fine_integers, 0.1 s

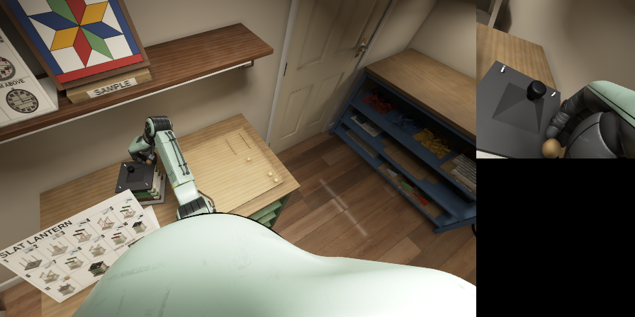R 685 197 188, 1 -1 -100, 49 87 -1, 25, tips 19 34 148, 31 78 150, 8 78 150, -13 49 79. Base. Camera 96 -23 936, 52 -18 -83, -33 -95 0
68469,19707,18776,7830,30259,-171,2520,1943,3413,14827,3109,7837,14966,829,7849,14986,-1341,4861,7931,0,0,0

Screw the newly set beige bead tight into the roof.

68582,19803,18863,2879,31276,27,2548,1923,3391,14829,3108,7844,14964,828,7857,14983,-1342,4893,7894,-1,0,1
